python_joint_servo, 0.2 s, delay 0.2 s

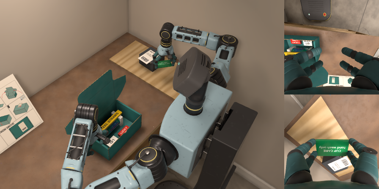R joints 53 84 -53 101 86 -90 -32, 424 -454 171, 1 -1 -100, 67 74 0, 79, tips 19 -46 131, 19 49 131, -19 49 131, -19 -46 131. L joints 73 67 -58 133 96 -106 -25, 348 228 255, 0 0 -100, 0 100 0, 41, tips 19 29 113, 19 -29 113, -19 -28 113, -19 28 112. Torso joints 703. Base. Camera -171 674 1311, 37 -56 -74, -83 -56 2
right.servo_j([0.918, 1.470, -0.934, 1.768, 1.494, -1.565, -0.559])
right.gripper.move(0.079)
right.move_thumb(0.019, -0.046, 0.131)
right.move_index(0.019, 0.049, 0.131)
right.move_middle(-0.019, 0.049, 0.131)
right.move_ring(-0.019, -0.046, 0.131)
left.servo_j([1.268, 1.174, -1.009, 2.321, 1.680, -1.858, -0.442])
left.gripper.move(0.041)
left.move_thumb(0.019, 0.029, 0.113)
left.move_index(0.019, -0.029, 0.113)
left.move_middle(-0.019, -0.028, 0.113)
left.move_ring(-0.019, 0.028, 0.112)
torso.move(0.703)
base.move(0.000, 0.000, 0.000)

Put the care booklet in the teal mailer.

right.servo_j([1.037, 1.310, -1.040, 2.012, 1.456, -1.637, -0.366])
right.gripper.move(0.064)
right.move_thumb(0.019, -0.026, 0.130)
right.move_index(0.019, 0.018, 0.129)
right.move_middle(-0.019, 0.019, 0.129)
right.move_ring(-0.019, -0.018, 0.128)
left.servo_j([1.268, 1.175, -1.008, 2.322, 1.680, -1.857, -0.442])
left.move_middle(-0.019, -0.029, 0.112)
